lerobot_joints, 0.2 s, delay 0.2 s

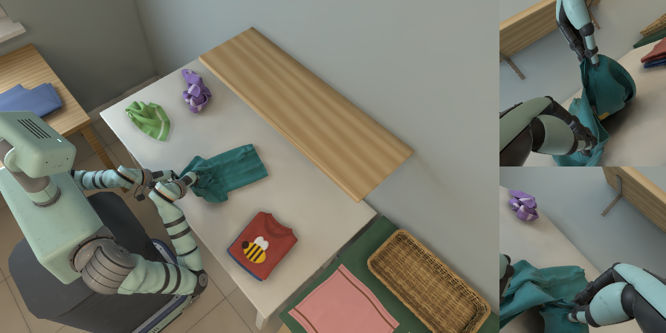R joints 32 26 -41 135 43 -116 91, 409 -53 148, 19 14 -97, 96 17 21, 0, tips 13 33 106, 18 43 106, 3 40 106. L joints 5 16 -43 130 5 -76 67, 373 23 71, 30 -29 -91, -93 13 -34, 0, tips 12 -41 104, 18 -39 104, 4 -38 105. Torso joints 253. Base. Camera 176 -643 1276, 34 39 -86, 76 -65 0
{"right_j1.pos": 32.1, "right_j2.pos": 26.0, "right_j3.pos": -41.5, "right_j4.pos": 134.7, "right_j5.pos": 43.4, "right_j6.pos": -115.8, "right_j7.pos": 91.2, "right_grip.pos": 0, "right_thumb_x.pos": 12.6, "right_thumb_y.pos": 33.2, "right_thumb_z.pos": 105.6, "right_index_x.pos": 18.3, "right_index_y.pos": 43.2, "right_index_z.pos": 105.9, "right_middle_x.pos": 3.0, "right_middle_y.pos": 40.1, "right_middle_z.pos": 106.2, "left_j1.pos": 5.1, "left_j2.pos": 16.3, "left_j3.pos": -43.2, "left_j4.pos": 129.7, "left_j5.pos": 4.8, "left_j6.pos": -76.4, "left_j7.pos": 66.9, "left_grip.pos": 0, "left_thumb_x.pos": 11.5, "left_thumb_y.pos": -40.9, "left_thumb_z.pos": 103.9, "left_index_x.pos": 18.1, "left_index_y.pos": -39.1, "left_index_z.pos": 104.5, "left_middle_x.pos": 3.5, "left_middle_y.pos": -37.5, "left_middle_z.pos": 104.9, "t1.pos": 252.6, "forward.pos": 0.0, "left.pos": 0.0, "turn_left.pos": 0.0}

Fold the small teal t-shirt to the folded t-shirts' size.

{"right_j1.pos": 32.0, "right_j2.pos": 25.9, "right_j3.pos": -41.8, "right_j4.pos": 134.5, "right_j5.pos": 43.0, "right_j6.pos": -115.6, "right_j7.pos": 91.2, "right_grip.pos": 1, "right_thumb_x.pos": 17.8, "right_thumb_y.pos": 73.3, "right_thumb_z.pos": 81.1, "right_index_x.pos": 14.7, "right_index_y.pos": 17.3, "right_index_z.pos": 90.9, "right_middle_x.pos": 4.6, "right_middle_y.pos": 24.9, "right_middle_z.pos": 97.1, "left_j1.pos": 5.5, "left_j2.pos": 16.8, "left_j3.pos": -42.6, "left_j4.pos": 130.4, "left_j5.pos": 6.4, "left_j6.pos": -77.5, "left_j7.pos": 66.2, "left_grip.pos": 0, "left_thumb_x.pos": 17.8, "left_thumb_y.pos": -73.2, "left_thumb_z.pos": 84.2, "left_index_x.pos": 14.3, "left_index_y.pos": -17.5, "left_index_z.pos": 91.7, "left_middle_x.pos": 5.0, "left_middle_y.pos": -26.0, "left_middle_z.pos": 97.3, "t1.pos": 252.6, "forward.pos": -0.2, "left.pos": 0.1, "turn_left.pos": 0.0}
